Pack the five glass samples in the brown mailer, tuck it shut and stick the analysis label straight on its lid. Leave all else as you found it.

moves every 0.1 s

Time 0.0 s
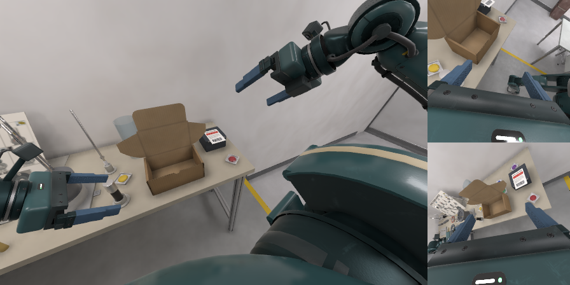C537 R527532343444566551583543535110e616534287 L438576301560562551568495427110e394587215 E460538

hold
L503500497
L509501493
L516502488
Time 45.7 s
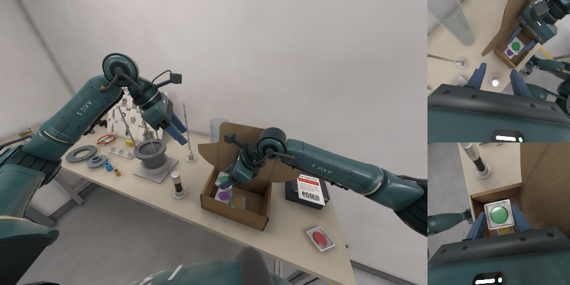C537 R510598329453587518537500593054e600561282 L479561341550586508515500401053e398557305 E513537

R500507500500499500500
R500515499
R500524499
R500530499
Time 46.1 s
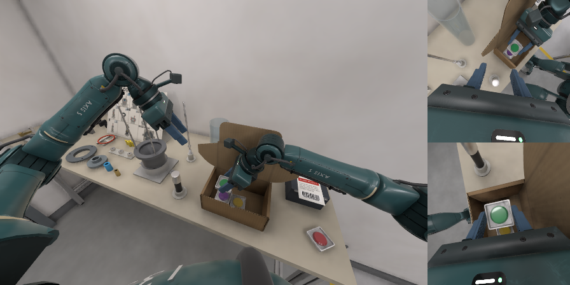C537 R510605328453587518536500593054e600564281 L479561341550586508515500401053e398557305 E513537

R500531500
R500528500
R500521500
R500514500500500500514
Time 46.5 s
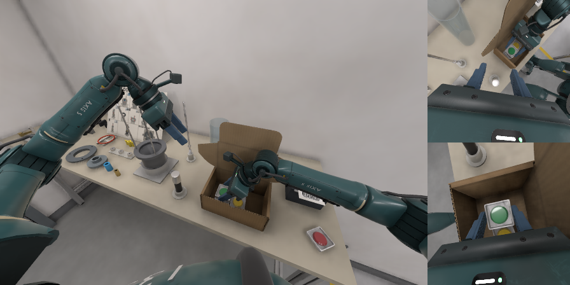C537 R510617328453587518536500593054e599570279 L479561341550586508515500401053e398557305 E513537

R500507500
hold
hold
hold
hold
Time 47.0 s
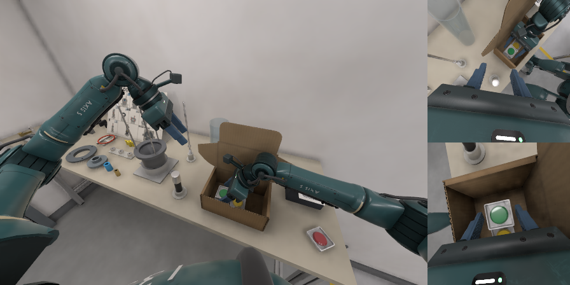C537 R510619328453587518536500593068e599571279 L479561341550586508515500401053e398557305 E513537

R500492500
R500483500
R501473499
R502465496
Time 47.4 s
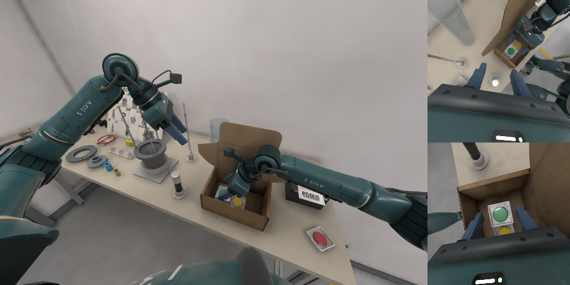C537 R510609328453587518536500593068e600568280 L479561341550586508515500401053e398557305 E513537

R507461489
R512462482e517479495
R515468478
R515474478
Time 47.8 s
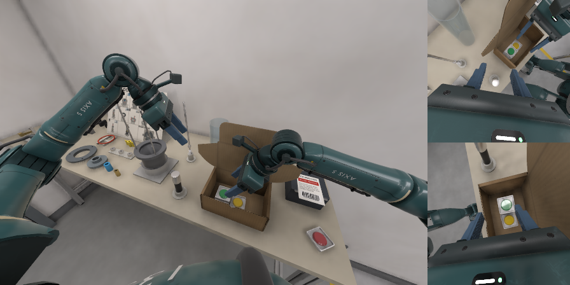C537 R515594320453586518536500593068e606559278 L479561341550586508515500401053e398557305 E513537

R512481482
R508488489
R503494495
R501499498
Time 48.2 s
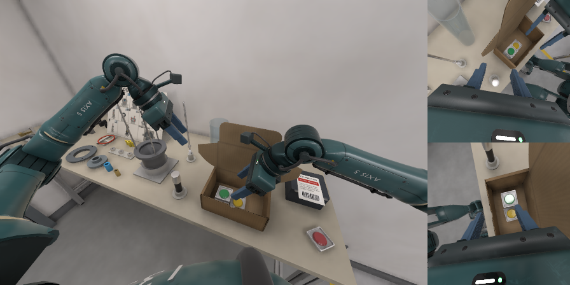C537 R518589316453587518536500593068e611557275 L479561341550586508515500401053e398557305 E513537

hold
hold
B499501499
B492505495
B480512487
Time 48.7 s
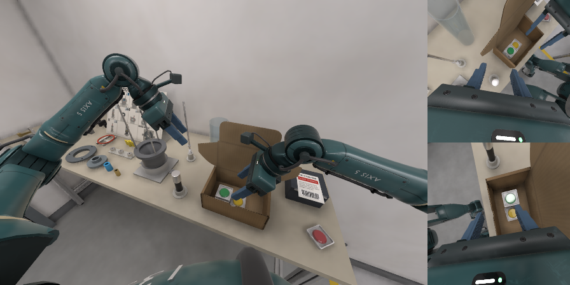C537 R518589315453587518536500593068e611556276 L479562341550586507515500401053e398557305 E513537

B467520479
B458525473
B455527470
B458526472
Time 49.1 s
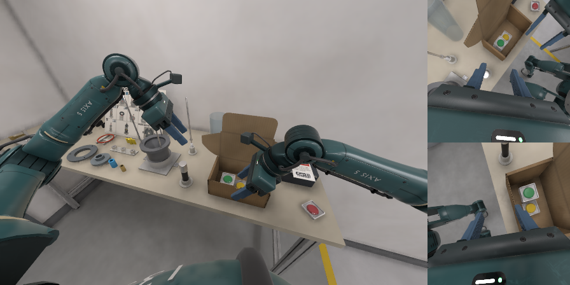C536 R518589315453587518536500593068e612557278 L479561341550586508515500401053e399557307 E513537

B466521477
R500500501 B478513485
B491505494
hold
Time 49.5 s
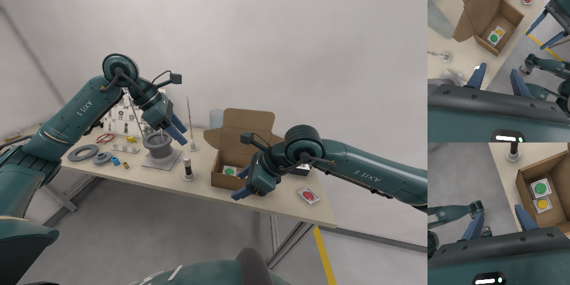C536 R518589316453587518536500593068e611557275 L479561341550586508515500401053e398557306 E513537

hold
hold
hold
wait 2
R500502500 L500502500
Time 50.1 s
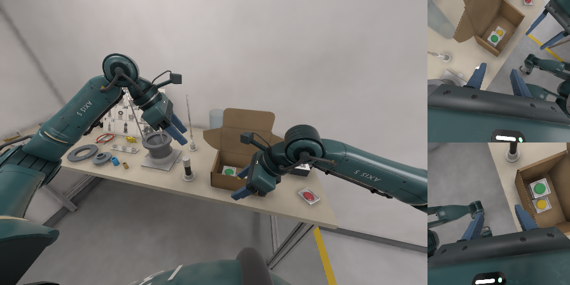C537 R518589315453587518536500593068e611557275 L479561341550586508515500401053e398557305 E513537

R500508500e500508500 L500508500e500508500
R500516500e500516500 L500516500e500516500
R500522500e500521500 L500522500e499521499
R500525500e500523499 L500525500e499522499
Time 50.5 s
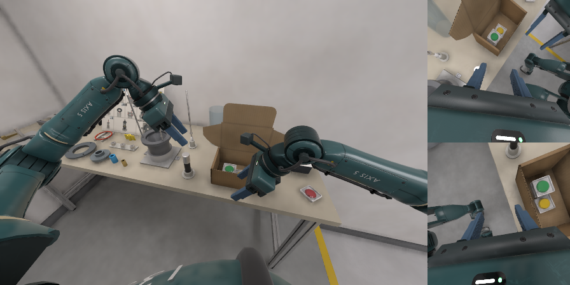C537 R518590315453587518536500593068e611558275 L479562341550586508515500401053e397559305 E513537

R500523500e500522499 L500523500e499522499
R500520500e500520500 L500520500e500520500
R500519500e500519500 L500519500e500520500
R500519500e500519500 L500519500e500519500
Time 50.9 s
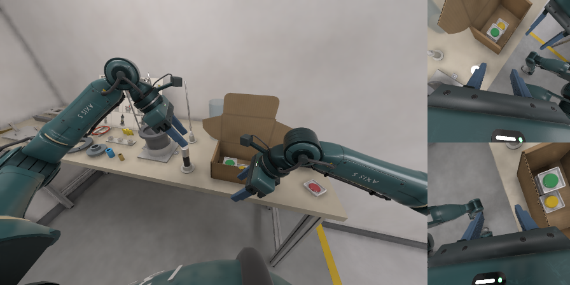C537 R518591315453587518536500593068e611559274 L479563341550586508515500401053e397559305 E513537

R500517500e500518500 L500517500e500518501
R500511500e500515501 L500511500e502515502
R500504500
L500500500
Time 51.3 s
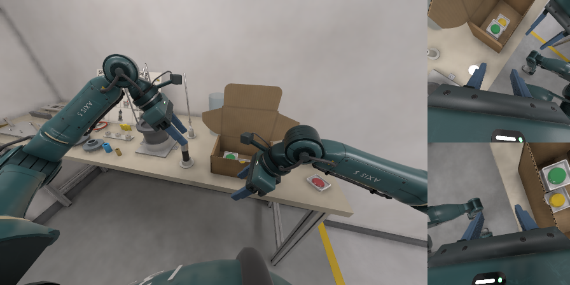C537 R518589315453587518536500593068e611557275 L479562341550586508515500401053e398557305 E513537

hold
hold
hold
R508498500500502500500
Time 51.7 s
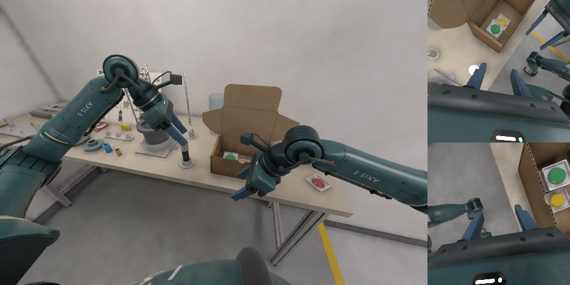C537 R518590315453587518536500593068e610557275 L479562341550586508515500401053e398557305 E513537

R518494499500505500500
R530490499501509500500
R540487499501512500505
R546487499500513501500
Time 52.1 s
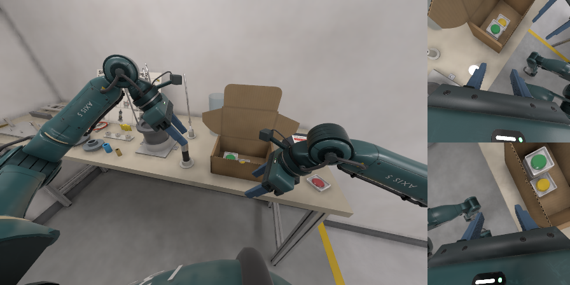C537 R528586315455586523545499589068e619554266 L479562341550586508515500401053e398557305 E513537

R549489501500514501506
R550493505500514500500
R550496509500514500505
R550501513500515500500
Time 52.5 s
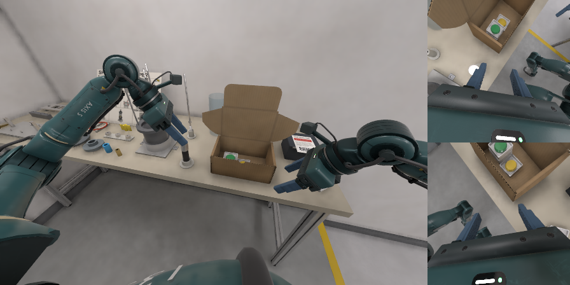C537 R553582317461586534565500576082e629551249 L479562341550586508515500401053e398557305 E513537

R550505516500515500500
R549507518500514500500
R549507518501514500500
R548507518501515500500
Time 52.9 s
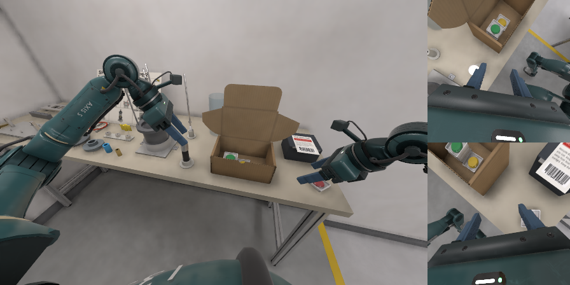C537 R575584324469585542581500559082e632550239 L479562341550586508515500401053e398557305 E513537

R547507518501515501500
R540506515500513501500
R530505511500510500500
R519503508501506499500
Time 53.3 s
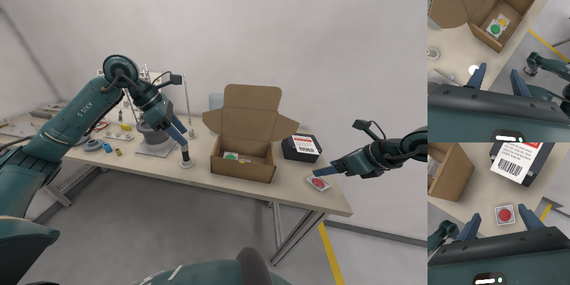C537 R593587330477585548591501542082e633550235 L479562341550586508515500401053e398557305 E513537

R511501504500503499500
R505500501500502500500
hold
hold
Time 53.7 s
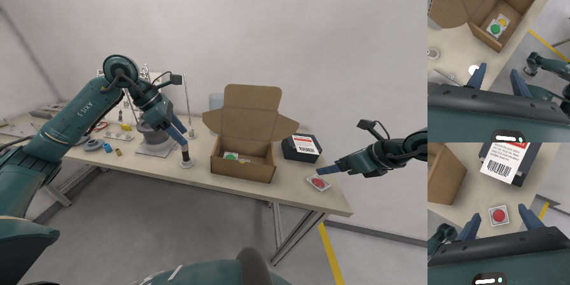C537 R596587331479585549592500539082e633550235 L479562341550586508515500401053e398557305 E513537

R498507500
R497514499500500500496
R496521498e501500497
R496525497e500501499
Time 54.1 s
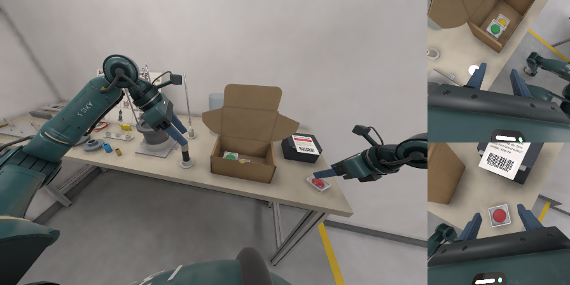C537 R594593331479585549592500539078e633550234 L479562341550586508515500401053e398557305 E513537

R497524498e500506497
R498521499500499500496
R499517500
R500513500
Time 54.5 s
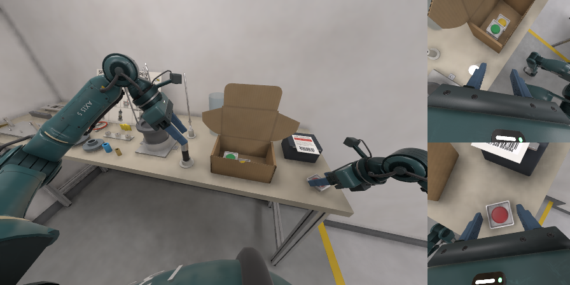C537 R593602330479585548592500540074e632552234 L479561341550586508515500401053e398557305 E513537

R500507500
hold
hold
R500500500500500500475
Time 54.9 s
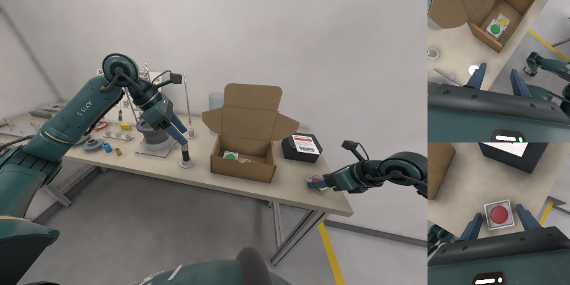C537 R593604330479585548592500540074e632553234 L479561341550586508515500401053e398557305 E513537

hold
hold
hold
hold
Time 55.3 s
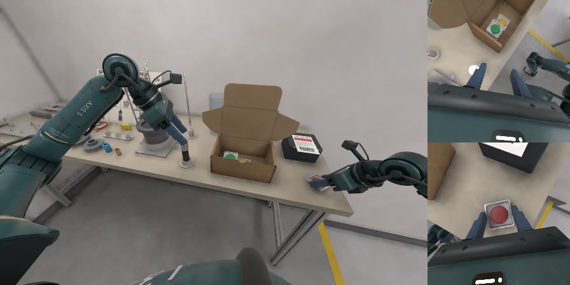C537 R593604330479585548592500540054e632553234 L479561341550586508515500401053e398557305 E513537

hold
R500500500500500500495
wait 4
R499491500
R496481501500499500500
R486472504500495500500
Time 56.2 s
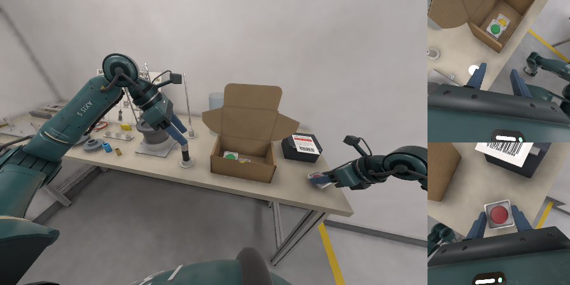C537 R592598331478585548591500542054e632552234 L479561341550586508515500401053e398557306 E513537

R476468507500491500500
R467467510500489500500
R461468512500487500500
R459471512500485501500
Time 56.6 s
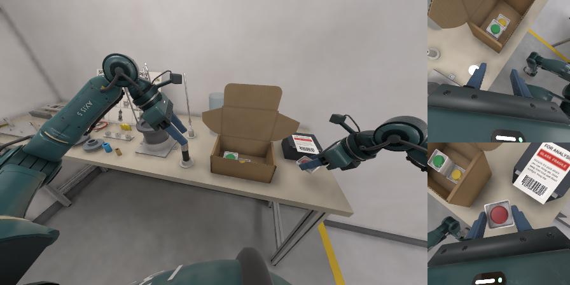C537 R577584336469585543582500558054e630551245 L479561341550586508515500401053e398557305 E513537

R457473512501485501500
R455479513501485500500e483495537
R452485514500484500500e480494538
R451491514500484500500
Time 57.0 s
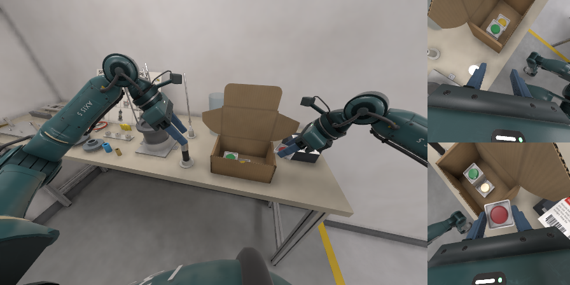C537 R556575342459585535565500576054e622549262 L479561341550586508515500401053e398557305 E513537

R451496514500484500500
R451501515501484500500
R450503515501484500500
R451503515500484500500
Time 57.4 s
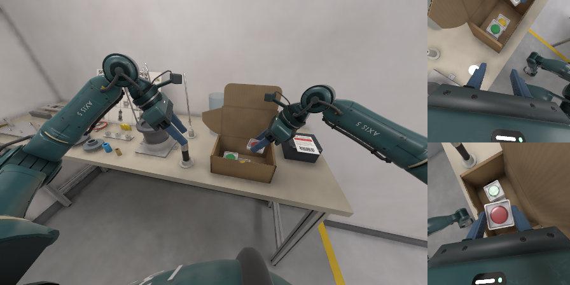C537 R534576348452585523544500590054e609550278 L479561341550586508515500401053e398557305 E513537

R454503516500484500500
R461503514501486500500
R470502511501490500500
R481501507501494500500
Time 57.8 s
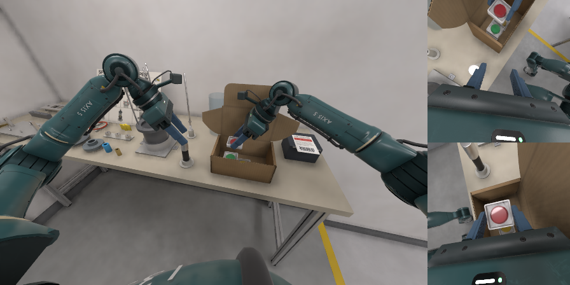C537 R518577354449585514526500596054e593549289 L479561341550586508515500401053e398557305 E513537

R490501504500496500500
R496500502
hold
hold
R500500500
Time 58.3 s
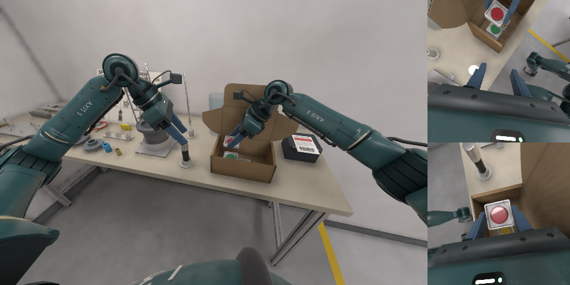C537 R517577355449585513524500597054e590549291 L479561341550586508515500401053e398557305 E513537

hold
hold
R499509500
R498520500500499500500
R499530500
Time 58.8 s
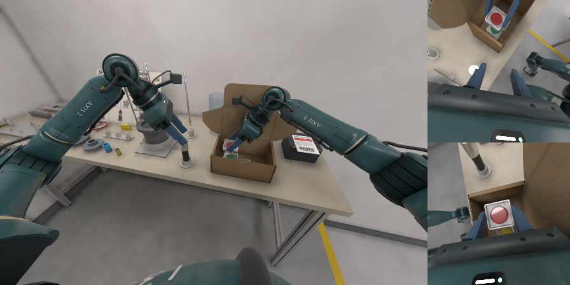C537 R516583355449585512523500597054e590551291 L479561341550586508515500401053e398557305 E513537

R500534500
R500529500
R500519500500500500514
R500509500
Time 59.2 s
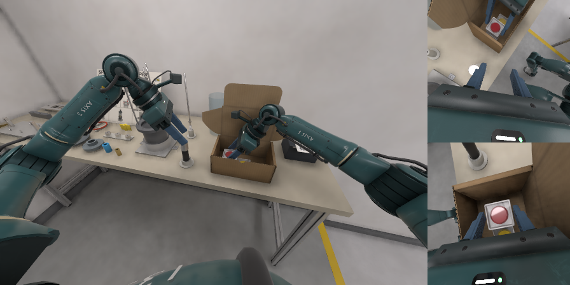C537 R516593355449585512523500597060e590557289 L479561341550586508515500401053e398557305 E513537

R500503500
hold
hold
hold
R500491499 L503498507500502502500
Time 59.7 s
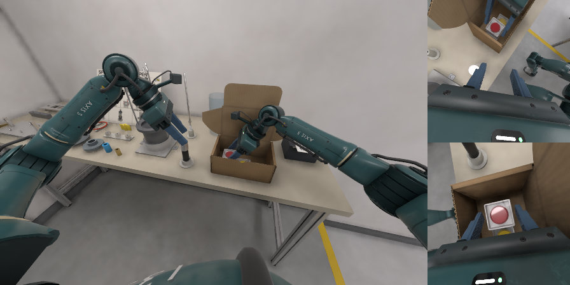C537 R516594355449585512523500597068e590557289 L479561341550586507514500401053e398557305 E513537

R501480499501501500500 L506495516500505504493
R503470497502501500500 L510492527500508506500
R506462493502501500500 L513489536501510507485e530473524
R511457488503503499500 L515487541501511508500e532462523
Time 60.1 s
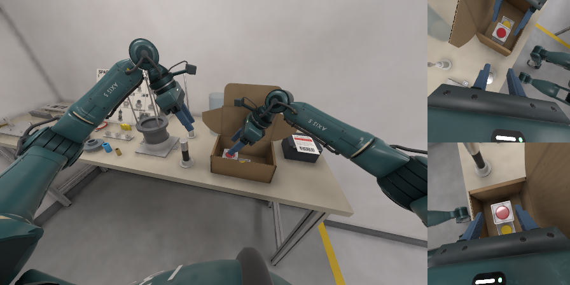C537 R518579353449585516525497597068e593552289 L484557354542591501501501400035e409551314 E513537

R516456483505504498500 L515486544501511509500e537458521
R523461482505503498500 L516487544501511509500
R531467483503502498500 L516488543502510508500
R540475491499500499500 L514493535502509508500
